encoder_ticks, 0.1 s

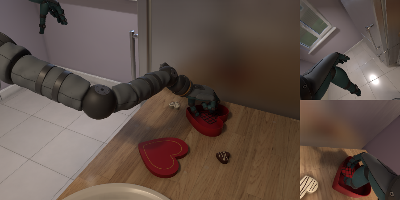R joints 19 70 -21 71 34 -47 55, 466 -605 938, 15 -17 -97, 65 -72 22, 36, tips 15 22 124, 24 72 125, 7 73 125, -10 40 66, -21 40 59. L joints 105 20 -77 109 72 -101 85, 427 -6 1162, 0 0 -100, -100 0 0, 96, tips 15 12 123, 21 -106 124, 4 -106 125, -13 -107 122, -28 -104 102. Torso joints 788. Camera -289 -777 1492, 74 38 -56, 45 -89 0
2261,2850,1812,2858,2430,1518,2672,36,15,22,124,24,72,125,7,73,125,-10,40,66,-21,40,59,3242,2280,1168,3292,2863,901,3014,96,15,12,123,21,-106,124,4,-106,125,-13,-107,122,-28,-104,102,788

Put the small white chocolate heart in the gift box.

2260,2849,1812,2859,2428,1519,2675,36,15,22,124,24,72,125,7,72,125,-10,41,66,-21,39,59,3242,2280,1168,3292,2863,901,3014,96,15,12,123,21,-106,124,4,-106,125,-13,-107,122,-28,-104,102,788
